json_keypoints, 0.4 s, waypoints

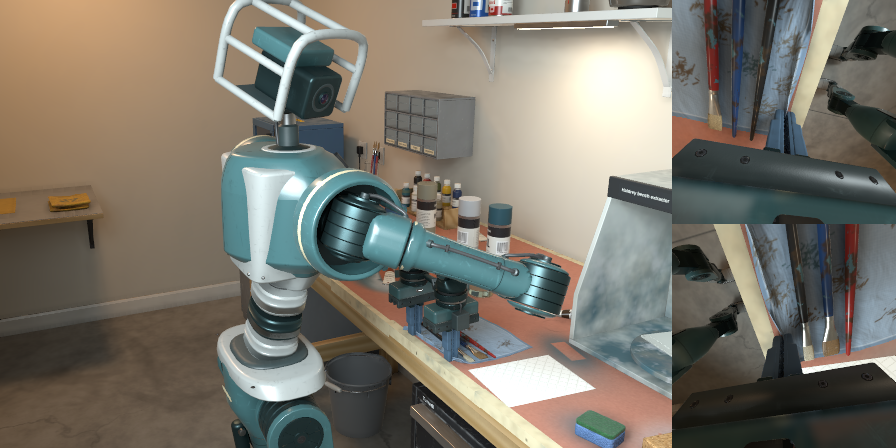R 358 -81 13, 5 0 -100, 100 -1 5, 3. L 355 60 13, 4 0 -100, -100 1 -4, 4. Base. Camera -397 -1104 668, 41 87 -28, 90 -43 -1
{"right": {"points": [351.5, -81.8, 132.9, 346.5, -81.4, 12.5, 369.3, -81.6, 13.7]}, "left": {"points": [349.7, 60.3, 133.0, 342.9, 60.0, 12.6, 366.5, 59.9, 13.6]}, "base": [0.0, 0.0, 0.000]}

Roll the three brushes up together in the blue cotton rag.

{"right": {"points": [355.0, -83.0, 130.9, 351.3, -82.9, 10.5, 371.9, -83.1, 11.7]}, "left": {"points": [354.9, 60.3, 130.1, 347.8, 60.2, 9.8, 369.5, 60.1, 10.5]}, "base": [0.0, 0.2, 0.000]}
